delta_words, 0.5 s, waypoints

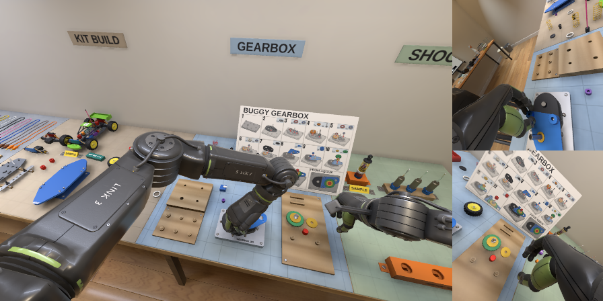R 315 512 290, 0 100 -1, 21 1 98, 30, tips 15 25 124, 24 69 126, 6 69 125, -10 40 66, -21 39 59. L 39 560 306, 2 100 0, 91 -2 41, 9, tips 15 -35 124, 24 -59 125, 6 -60 124, -10 -41 57, -22 -41 52. Base. Camera 626, 0 65 76, 100 0 0

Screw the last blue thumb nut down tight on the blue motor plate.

R left 1 tipaway 0 open 1t500500500i500500500m500500500r500500500l500500500 L left 2 down 1 near 3 tipaway 1 cw 67 close 9t501485495i499505498m500504498r500498499l501500500 B500500500
